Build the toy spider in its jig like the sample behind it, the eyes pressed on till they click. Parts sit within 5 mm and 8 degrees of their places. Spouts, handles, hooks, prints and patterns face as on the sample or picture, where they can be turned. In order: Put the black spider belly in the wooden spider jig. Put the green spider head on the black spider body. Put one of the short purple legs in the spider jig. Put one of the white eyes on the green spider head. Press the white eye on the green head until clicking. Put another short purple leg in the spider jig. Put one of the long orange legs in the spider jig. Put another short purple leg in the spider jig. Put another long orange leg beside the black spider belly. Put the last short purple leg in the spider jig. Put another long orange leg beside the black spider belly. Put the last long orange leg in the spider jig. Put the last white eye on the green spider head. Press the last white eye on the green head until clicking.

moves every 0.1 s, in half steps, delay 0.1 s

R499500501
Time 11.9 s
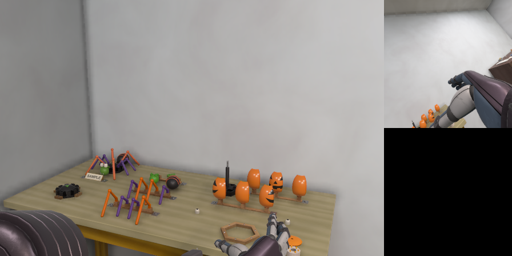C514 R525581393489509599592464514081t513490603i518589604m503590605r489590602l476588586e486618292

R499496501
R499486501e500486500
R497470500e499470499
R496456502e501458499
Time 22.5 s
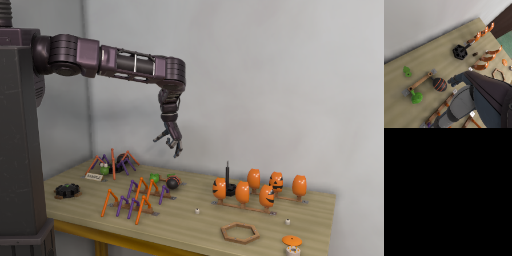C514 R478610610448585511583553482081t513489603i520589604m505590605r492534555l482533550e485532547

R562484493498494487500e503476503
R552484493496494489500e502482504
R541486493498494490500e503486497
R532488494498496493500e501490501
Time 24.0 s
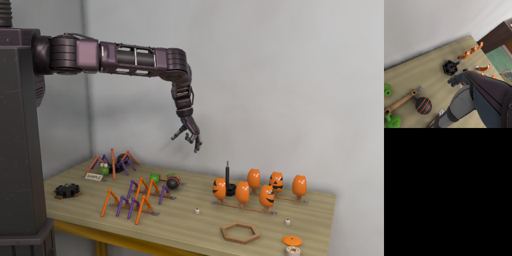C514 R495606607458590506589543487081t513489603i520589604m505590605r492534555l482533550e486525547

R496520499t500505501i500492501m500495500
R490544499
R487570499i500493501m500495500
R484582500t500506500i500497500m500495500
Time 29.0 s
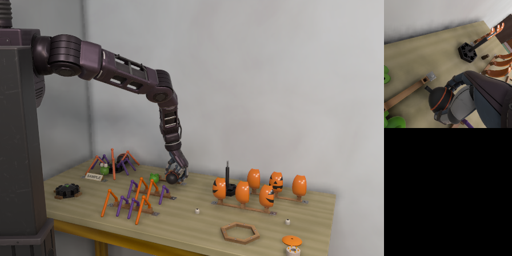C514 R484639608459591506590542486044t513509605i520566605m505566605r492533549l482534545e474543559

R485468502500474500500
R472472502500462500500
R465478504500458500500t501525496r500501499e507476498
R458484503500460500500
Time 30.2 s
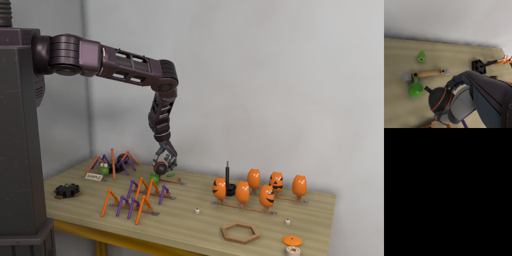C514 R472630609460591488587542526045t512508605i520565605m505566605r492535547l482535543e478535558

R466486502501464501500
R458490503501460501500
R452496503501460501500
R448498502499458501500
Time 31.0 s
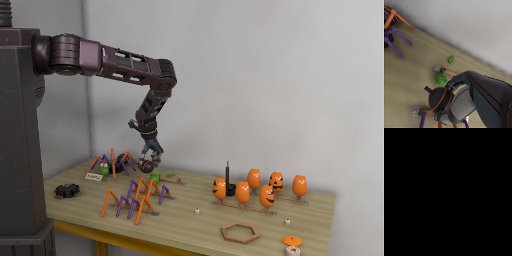C514 R456629610470590470562543566045t512508605i520565605m505566605r492535547l482535543e476535560

R445500502499460501500e485502516
R445498502501460501500e485504516
R443500501501460501500e483502519
R445500502499460501500t502526495r499501500
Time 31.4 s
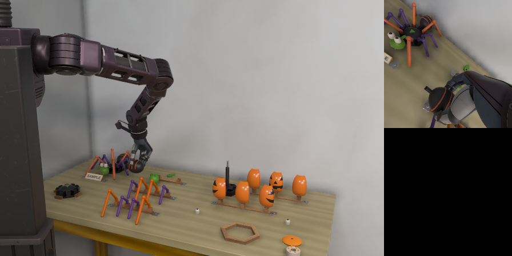C514 R446629610479590462540543581045t512508605i520565605m505566605r492535547l482535543e473535564

R445500502499460501500
R445500502500460500500
R443498501500460500500
R443498501499458501500
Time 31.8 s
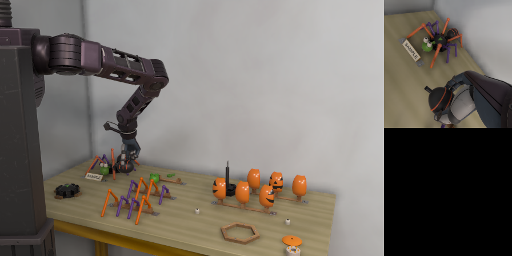C514 R435629611490590457515544589044t512508605i520565605m505566605r491536547l482535543e469536569

R445500502499460501500
R445500502500460500500
R443500501500460500500
R443498501499460501500e466498526
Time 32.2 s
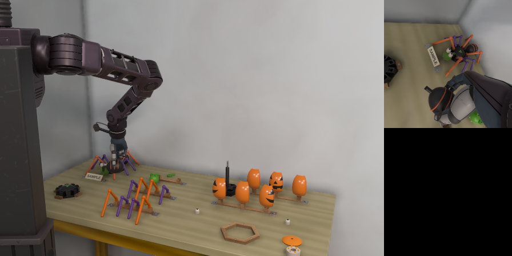C514 R424629612503590456488544589044t512508605i520565605m505566605r491536547l482535543e463537573

R443500501499460501500
R443500501500460500500
R445500499500458500500
R445500499499458501500
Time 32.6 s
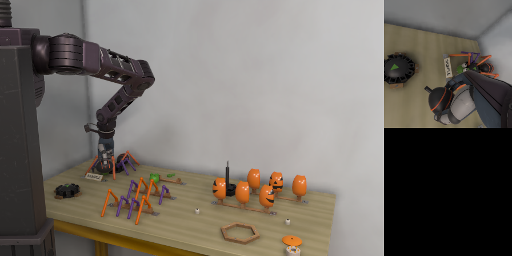C514 R413629612515589458463545581044t512508605i520565605m505566605r491536547l482535543e455537579

R445500499499460501500
R445500499500460500500
R445500499500460500500
R445500499500460500500
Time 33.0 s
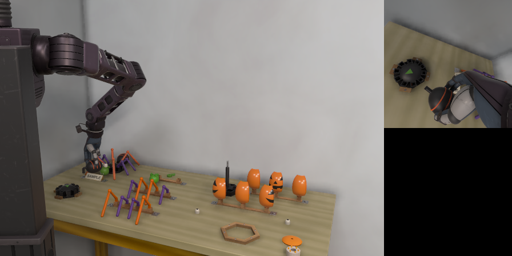C514 R402630613527589463441545567044t512508605i520565605m505566605r491536547l482535543e447539582

R445502499499460499500e450504517
R445502499499460499500
R445502499500460500500
R446502498500460500500
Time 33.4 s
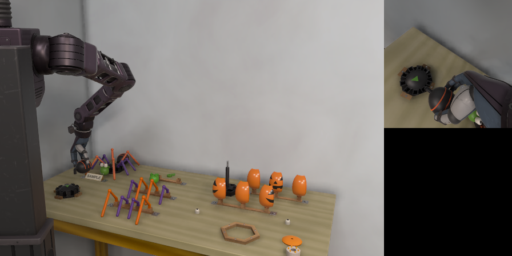C514 R391630613537589472424546546044t512508605i520565605m505566605r491536547l482535543e437540586

R449504498500458500500
R450506499500458500500
R456508498499460499500
R463510497499460499500
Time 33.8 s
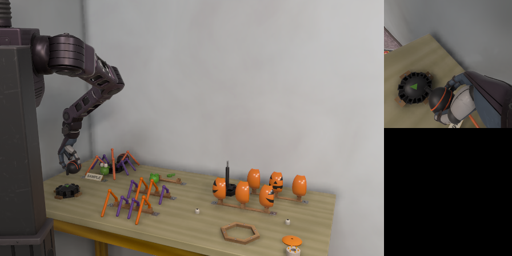C514 R381631613543589483414546522044t512508605i520565605m505566605r491536547l482535543e427544587

R470514498500460500500
R477516496500458500500t503526495i498487497
R484516497501460499500
R487518497501460499500
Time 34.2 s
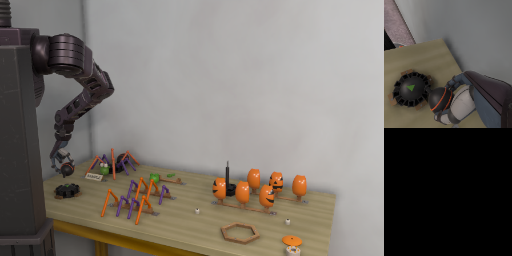C514 R375634614547588496412546496044t512508605i520565605m505566605r491536547l482535543e419548586

R490518496501460499500
R494520495499462499500e473512495
R498516496499472499500
R499508499
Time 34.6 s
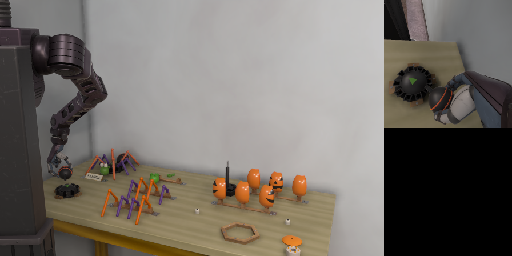C514 R373638613547588509417547471044t513509605i519566605m505566605r491536547l482535543e413551585

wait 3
Rt501525495
hold
R501498499
hold
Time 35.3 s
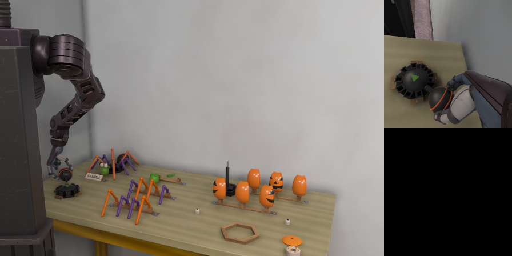C514 R373639614546588511418547466044t513508605i519566605m505566605r491536547l482535543e412552584

hold
hold
R496502499503498500500t500526495
R493504499504496501500
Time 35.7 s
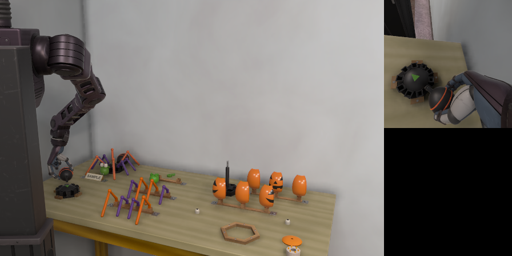C514 R373639614546588511418547466044t513508604i519566605m505566605r491536547l482535543e412552585

R494504498
R496506499501498501500
R496506499
R497506497
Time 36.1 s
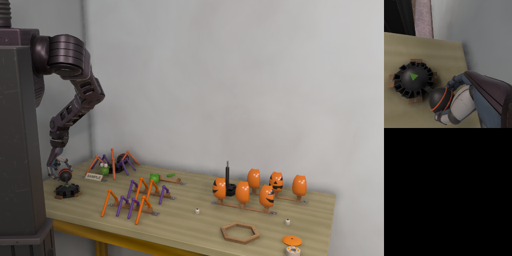C514 R372641614545588514419547466044t512509604i519566605m505566605r491536547l482535543e412552584

R499506499
R499506499503498500500
R499504499510500504500
R500504497519500506500
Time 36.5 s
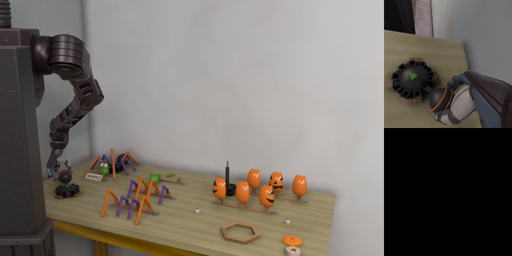C514 R372642614545588515419547466044t512509604i519565605m505566605r491536547l482535543e411553584

R501504496522500509500
R501504496522500509500
R500502497513500506500
hold
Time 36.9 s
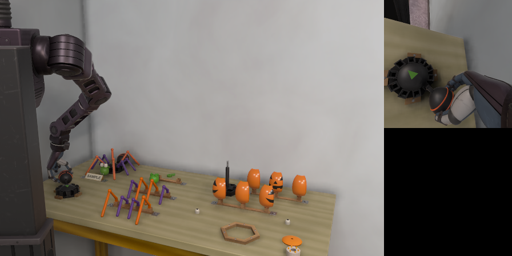C514 R373643614540587528416547473044t511508604i519565605m505566605r491536547l482535543e417551585

hold
R499500499t502520498i500491499m500491498
R500498497t501507500i500497500m500497500
R501498499t500499500i500501500m500501500
Rt500497500i499503500m500503500
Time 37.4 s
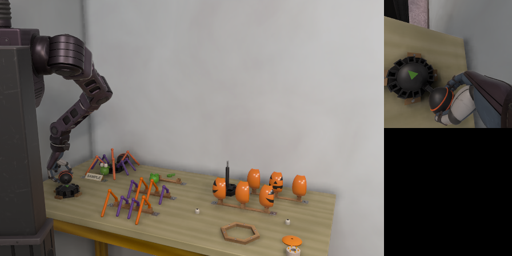C514 R373643614539587528416547473045t511508604i520565605m506566606r491536547l482535543e418551585

Rt500495500i499505500m500505500
Rt501494499i500509500m500508499r500500501l500500502
R501498499t501498500i500507500m500506500r500498505l500499503
R500496497501502501500i501504500r500499504l501498505
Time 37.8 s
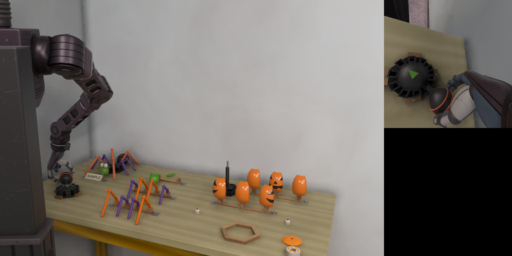C514 R373643614540587528416547473056t511503604i519571605m506572606r491536547l482535543e418551585

R498484496502512510500t501502500r501498504
R497474492503524518500r501498503l500500502
R501466490501532523500r500499503l500500501
R503464487501532523500l500500501
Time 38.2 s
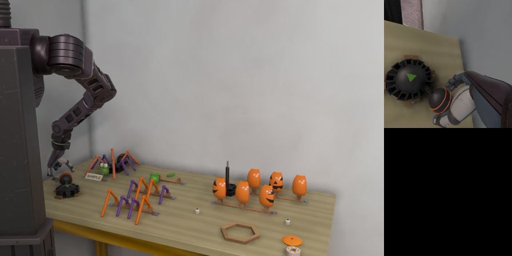C514 R373640613536589526411542481059t512504604i520575605m506575606r492533553l482533548e423549585

R510460482500532524500r500501502l501500502
R517460475499534523500
R523468467498534520500l500500501
R529480461498534520500
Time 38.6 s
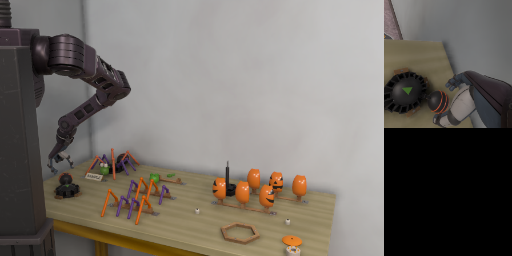C514 R375632610526595519403526503059t513504604i520575605m506575606r492534555l482533550e437547584

R529496461497534521500
R525510466496534520500
R520518472494534519500
R516522479494536516500
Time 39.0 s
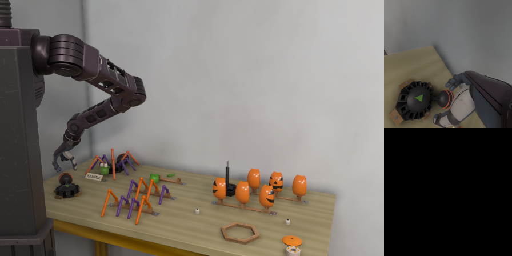C514 R380631602516598512404512526059t513504604i520575605m506575606r492534555l482533550e451552575

R512524487494536516500
R509524490494534516500
R506524490492532515500
R507524493492528512500
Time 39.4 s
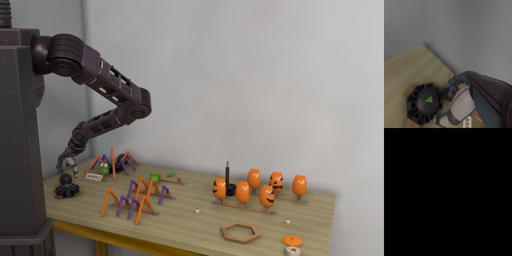C514 R383635599506600504413503549059t513504604i520575605m506575606r492534555l482533550e456560565

R502516494495518509500
hold
R499500499
hold
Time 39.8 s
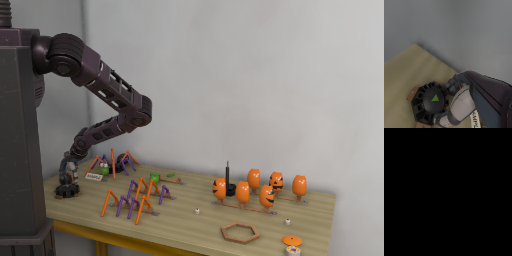C514 R384639597499600500421500561059t513504604i520575605m506575606r492534555l482533550e457564560

hold
R496502504
R496508510
R496510507
R499508499
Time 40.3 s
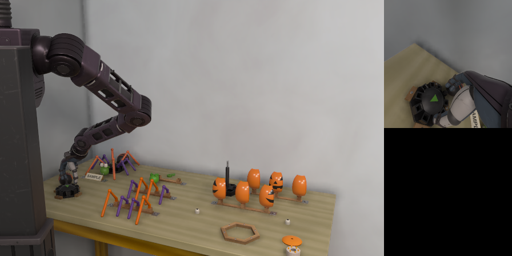C514 R384640598500600500421500561059t513504604i520575605m506575606r492534555l482533550e456564561

R501508493
R502510491
R501512493
R501514493m500498500
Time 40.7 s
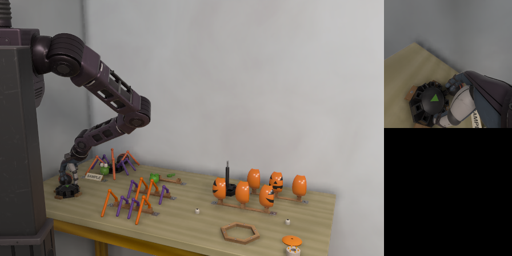C514 R384641598499600501420499561059t513504604i520575605m505576605r492534555l482533550e456565560

R502516494
R502518494m500497500
Rm500497501
hold
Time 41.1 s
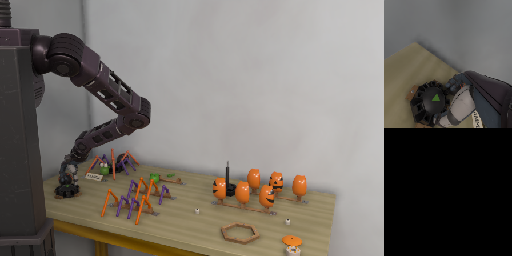C514 R384642598499600501421498561059t513504604i520575605m505576604r492534555l482533550e456566560

hold
R500500497m501498501
R500496500501500499500m501498501
R504482501505502497500m501498501
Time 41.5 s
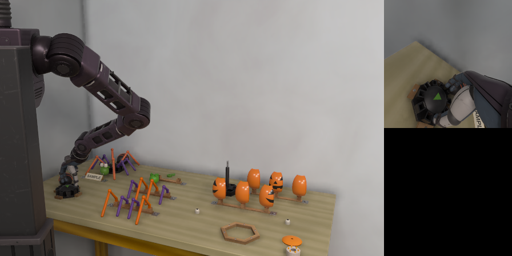C514 R384642598499600501421499561058t513504604i520575605m505575605r492534555l482533550e456566560

R514470502507504493500
R540468509506506490500m499501500
R568472517508506488500
R591480524511506488500
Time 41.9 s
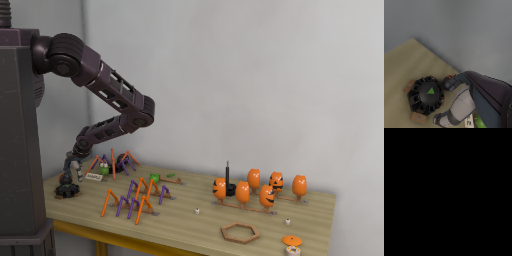C514 R390637599504600505422500563058t513504604i520575605m505574606r492534555l482533550e460564558

R604486528511508488500m500501500
R607492527508508488500
R608494529508508488500e541458483
R607494527509506487500
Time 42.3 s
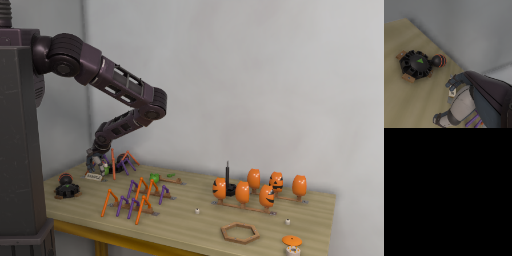C514 R412634605513598511426502567058t513504604i520575605m505575605r492534555l482533550e470557554

R608494529511506488500
R609496527511506488500
R609496527511508488500
R607494527509508487500
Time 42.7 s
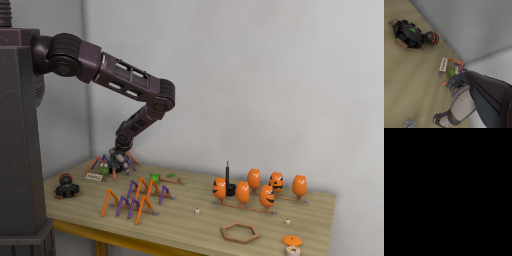C514 R435633612522596518429503571058t513504604i520575605m505575605r492534555l482533550e477550550

R599496526508508488500
R581504523509506490500
R559514518509506490500
R538522515509506490500
